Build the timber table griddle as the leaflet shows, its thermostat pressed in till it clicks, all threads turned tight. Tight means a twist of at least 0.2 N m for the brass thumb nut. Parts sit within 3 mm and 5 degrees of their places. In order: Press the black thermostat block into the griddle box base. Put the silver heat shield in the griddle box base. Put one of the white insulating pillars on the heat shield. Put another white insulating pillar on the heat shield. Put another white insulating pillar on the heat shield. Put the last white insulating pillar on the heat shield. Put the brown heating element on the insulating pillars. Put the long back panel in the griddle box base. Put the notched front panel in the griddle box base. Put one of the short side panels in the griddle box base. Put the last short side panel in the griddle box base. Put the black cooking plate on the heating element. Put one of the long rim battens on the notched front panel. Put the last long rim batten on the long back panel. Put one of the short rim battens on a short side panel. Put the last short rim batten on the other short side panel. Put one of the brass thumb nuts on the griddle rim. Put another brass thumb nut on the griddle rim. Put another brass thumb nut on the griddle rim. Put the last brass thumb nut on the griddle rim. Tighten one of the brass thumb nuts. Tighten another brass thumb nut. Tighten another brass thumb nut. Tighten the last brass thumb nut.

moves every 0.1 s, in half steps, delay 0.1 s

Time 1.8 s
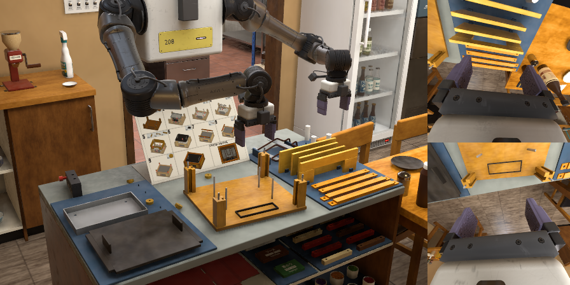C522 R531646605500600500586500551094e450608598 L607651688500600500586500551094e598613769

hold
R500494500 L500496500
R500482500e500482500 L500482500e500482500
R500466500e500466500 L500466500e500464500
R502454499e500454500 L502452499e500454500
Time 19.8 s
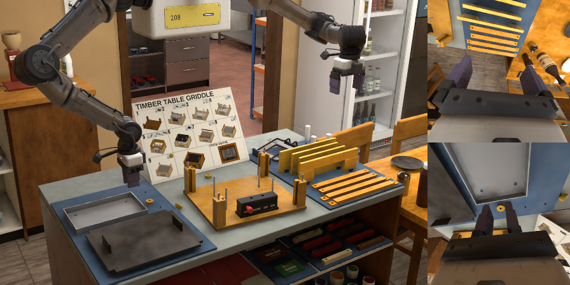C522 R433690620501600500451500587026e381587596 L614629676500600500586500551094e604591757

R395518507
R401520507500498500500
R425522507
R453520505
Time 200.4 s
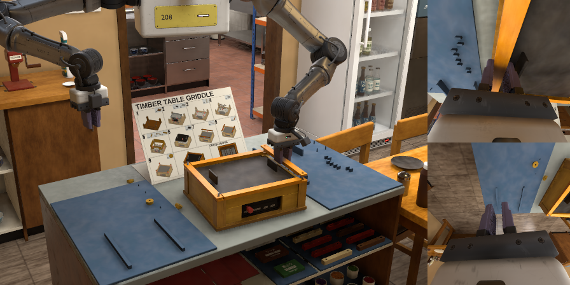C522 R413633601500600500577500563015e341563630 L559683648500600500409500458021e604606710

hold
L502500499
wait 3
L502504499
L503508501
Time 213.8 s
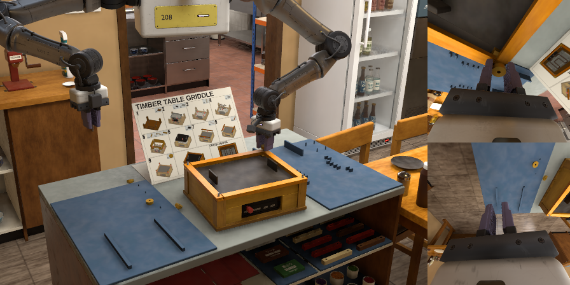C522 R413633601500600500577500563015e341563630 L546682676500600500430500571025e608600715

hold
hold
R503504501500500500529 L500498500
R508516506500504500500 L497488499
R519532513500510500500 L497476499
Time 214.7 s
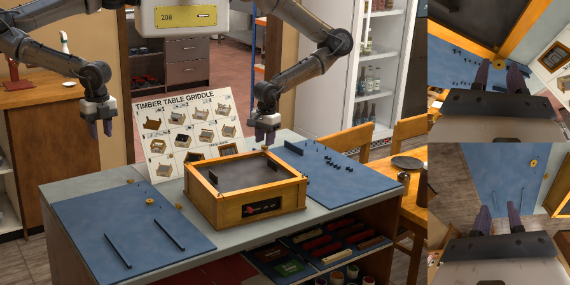C522 R420644605500600500585500553037e346571627 L547676676500600500430500571036e610597715

R553594540500528500500 L571450532500482500500
R552594538500528500500 L584456538500478500500
R552594536500530500500e553574495 L589460543500478500500
R552596538499530498500e555572501 L591460542500478500500
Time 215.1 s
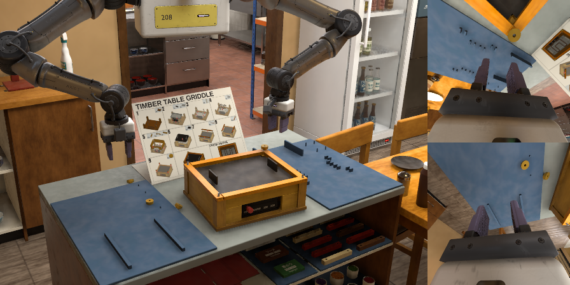C522 R430664613499600500594500535044e356587624 L560665682501600500422501562036e618579723

R550594537497528499500 L591460540500476500500
R548594537500526500500 L588460545500476500500
R546592533500526500500 L586458550500476500500
R541584529500524500500 L584454551500474500500
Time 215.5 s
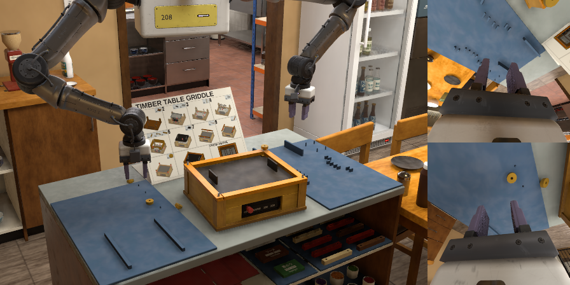C522 R441685621500600500599500514044e368603626 L579657691501600500412501548036e623555732

R528564521500516500500 L577452555500472500500
R514542512500508500500 L572450561500470500500
R505520503 L563448566501470502500
L556446570501468502500
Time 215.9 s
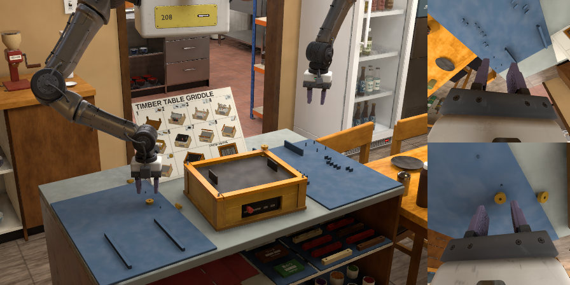C522 R448699625499600500600500502044e377613630 L596646703501600500404501529036e621530737

L549444574500468500500e464406520
L544446576500468500500
L537456570500470500500
R500500500 L531470557500476500500
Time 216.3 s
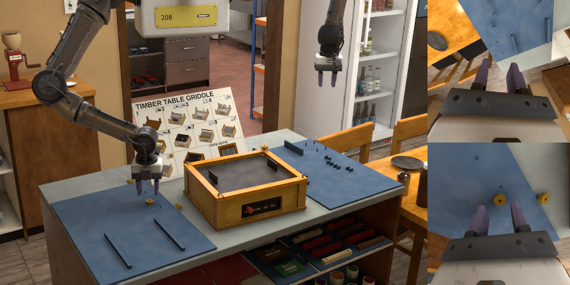C522 R448700626500600500600500501044e377613631 L607635719500600500400500506036e614510740

L521490538500484500500
L509504520500492500500e503500495
L502508508e504506494
Le503504497
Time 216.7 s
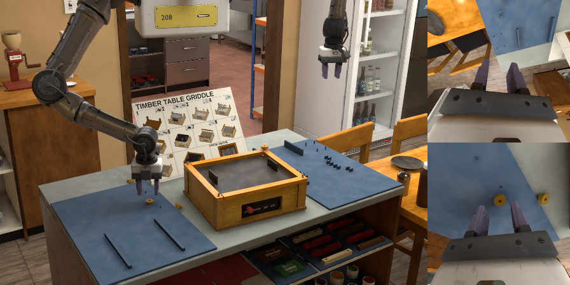C522 R448700626500600500600500502044e377613631 L611632728500600499400500493036e612505740

hold
hold
hold
R500502500
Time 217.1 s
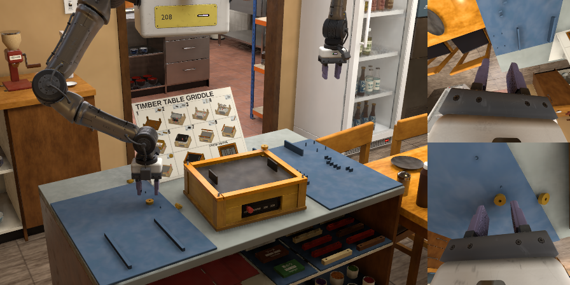C522 R448700625500600500600500502044e377613631 L612632728500600499400500493036e612505739

R502510499
R503522501499502498500e508506499
R503534501
R502540499
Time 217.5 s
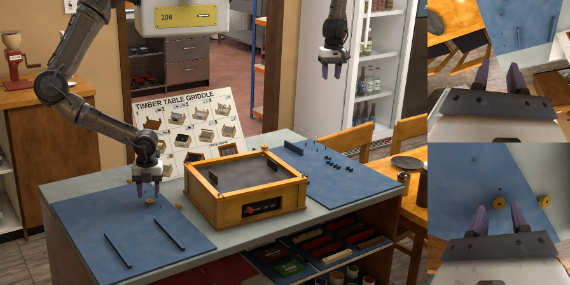C522 R448703626500600500600500501044e378614631 L612632728500600499400500493036e612505739

R502536499
R500526500
hold
R500502500
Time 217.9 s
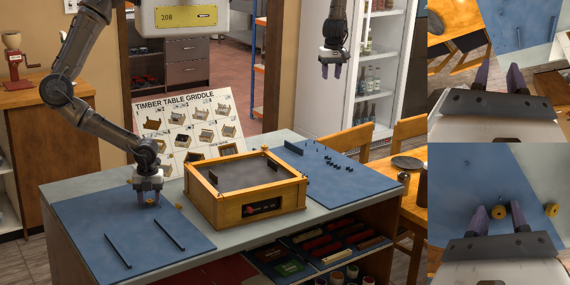C522 R448710625500600500600500501044e381617632 L612632728500600499400500493036e612505739

R502500499
R502500499500500500460
R500500500500500500460
R500500500500500500460
hold
R500500500500500500460
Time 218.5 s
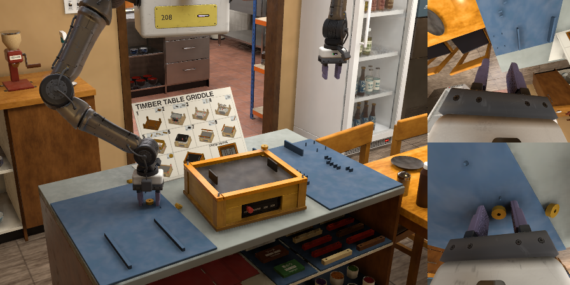C522 R448710625500600500600500501043e381617632 L612632728500600499400500493036e612505739

R500500500500500500467
hold
hold
hold
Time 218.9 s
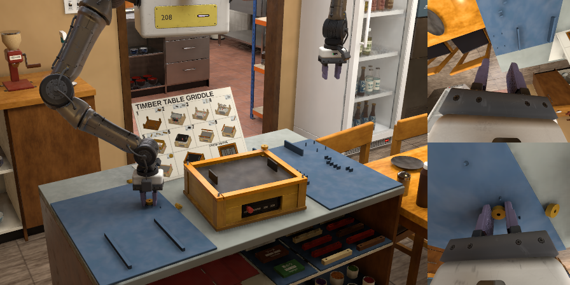C522 R448710625500600500600500501025e381617632 L611632728500600499400500493036e612505739

hold
R500490500
R500480500
R502468499500498500500
R505460503500494500500
R513450508500486500500
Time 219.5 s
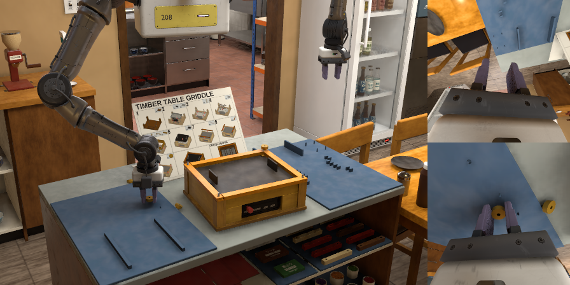C522 R448706626500600500600500501025e380616632 L611632728500600499400500493036e612505739

R523444514500478500500e499484477
R531444519500470500500e510486474
R535452522500466500500
R537458524500464500500
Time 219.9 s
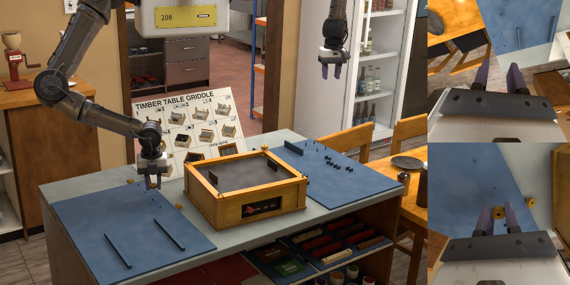C522 R453695628501600500599499516025e379613628 L611632728500600499400500493036e612505739

R536464522500464500500
R538466521500464500500
R536470522500464500500
R537472524501464502500
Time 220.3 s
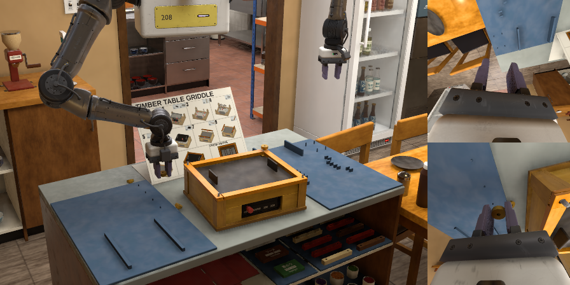C522 R460687633501600500591499542025e384612624 L611632728500600499400500493036e612505739

R536472522501464502500e539496477
R538472521500464500500e541496476
R538474521500464500500e541496478
R537476524500466500500e542498480
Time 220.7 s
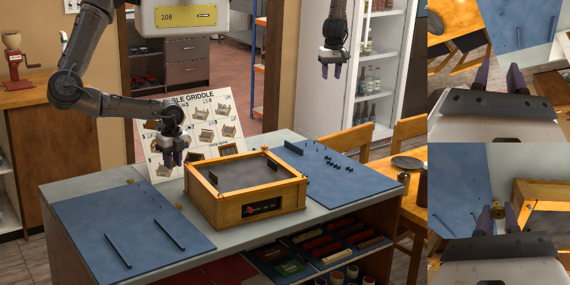C522 R468681638500600500576500564025e392611619 L612632728500600499400500493036e612505739

R536476522500466500500
R534482521500468500500
R529488518500470500500
R521496514500478500500
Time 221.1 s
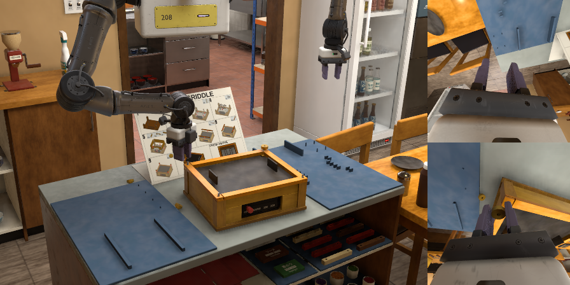C522 R476676642500600500558500581025e401611615 L611632728500600499400500493036e612505739

R513504508500488500500
hold
R503502501
hold
